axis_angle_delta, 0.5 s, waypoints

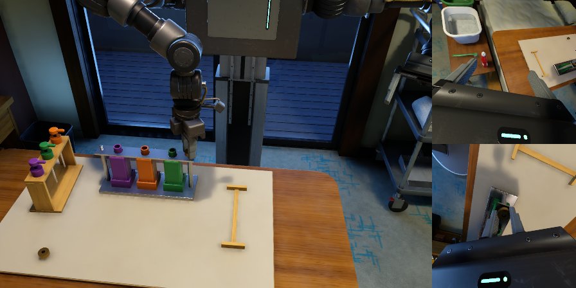R 479 -112 158, 0 0 -100, 83 56 0, 24. L 480 428 347, 69 -34 -64, -42 -91 3, 110. Base. Camera 1289 56 820, -79 -9 -61, -12 99 1

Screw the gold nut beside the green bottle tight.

right position: -0.1 0.0 0.0; rotation: 0.00 0.00 -1.00 63.8; gripper: 1.6
left position: 0.0 0.0 0.0
base: 0.0 0.0 0.0
